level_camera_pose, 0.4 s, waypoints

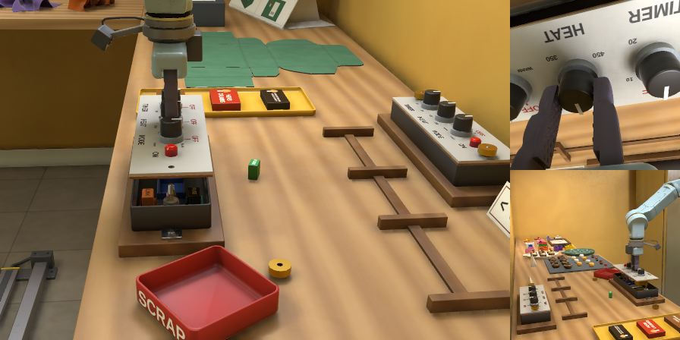R -108 274 814, 0 100 0, -11 0 99, 27. Camera 398, 1 42 91, 100 -3 0
R473568453500600500489500599027

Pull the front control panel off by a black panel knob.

R488564455500600500488500599000
